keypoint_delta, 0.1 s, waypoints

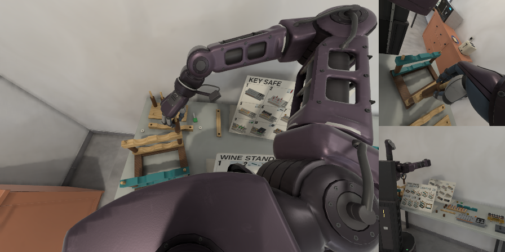R -46 377 211, -1 100 1, -81 0 -59, 17, tips 12 24 104, 20 53 105, 6 54 106, -8 36 47, -18 35 43. Base. Camera 647, 0 89 45, 100 0 0

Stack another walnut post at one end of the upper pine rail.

R499511501490501491514501508t502519494i498490497m499490495r500500500l500500500 B500500500
